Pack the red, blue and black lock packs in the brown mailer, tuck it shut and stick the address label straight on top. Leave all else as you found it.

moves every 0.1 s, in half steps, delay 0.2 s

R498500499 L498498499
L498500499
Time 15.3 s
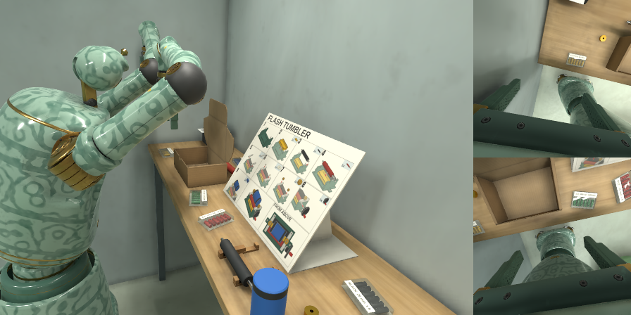C519 R450558485499600500540501408110e474519418 L408541586501600500541499409110e427521525

hold
Re500496500 L500500500e502500501
R500500500
Re501494498 Le503500499
hold
Re499490497 L498500499e503498499
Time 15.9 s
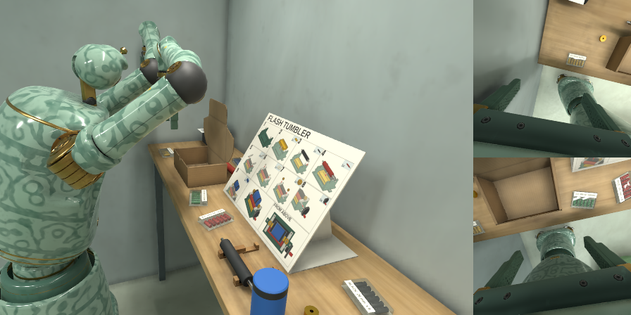C519 R450558485499600500540501408110e474518418 L408541586501600500541499409110e427521525

Re499488497 Le504498500
Re499488497 L498500499e503498499
Re499490497 Le503500499
Re497488496 Le503498499
Re497484496 Le503496499
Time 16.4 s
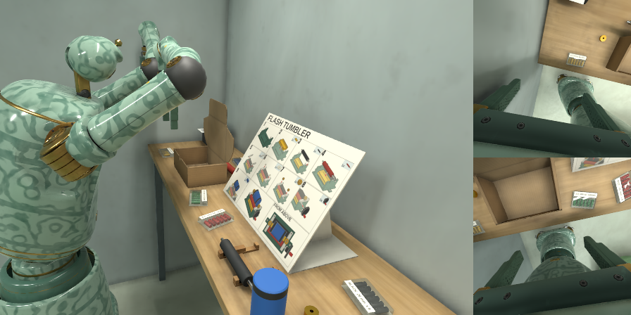C519 R450558485499600500540501408110e474515417 L408541586501600500541499409110e428520525

Re497484496 Le503498499
Re497484496 Le501498498
Re497484496 Le501498498
R498500499e496480496 L500502500e498498499
Re496480496 Le498498499
